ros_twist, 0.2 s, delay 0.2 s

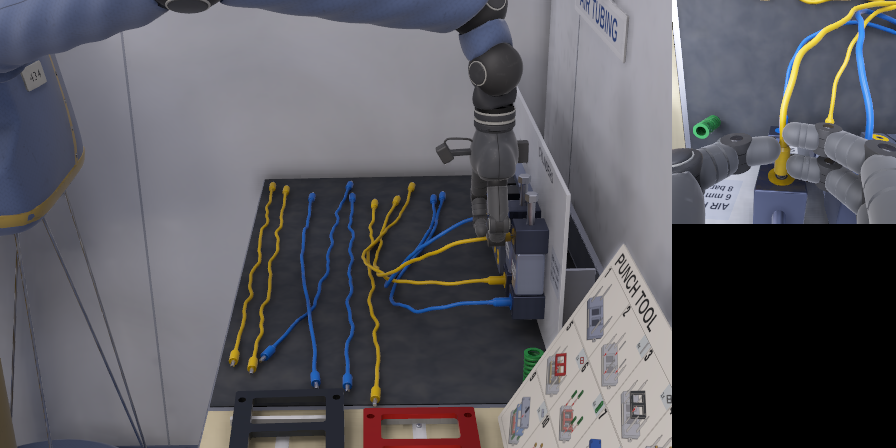R 935 -362 169, 1 -1 -100, -3 100 -1, 3, tips 0 -15 160, 15 8 161, -15 13 161. Base. Camera 775 -1791 821, -5 91 -40, 100 4 -3

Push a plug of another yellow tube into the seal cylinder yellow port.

twist: {linear: {x: 0.005, y: 0.000, z: -0.002}, angular: {x: 0.00, y: 0.00, z: 0.00}}
gripper: {position: 0.000}
thumb: {thumb_x: 0.000, thumb_y: 0.011, thumb_z: -0.007}
index: {index_x: 0.000, index_y: -0.011, index_z: -0.006}
middle: {middle_x: 0.000, middle_y: -0.007, middle_z: -0.003}
cmd_vel: {linear: {x: 0.000, y: 0.000}, angular: {z: 0.00}}
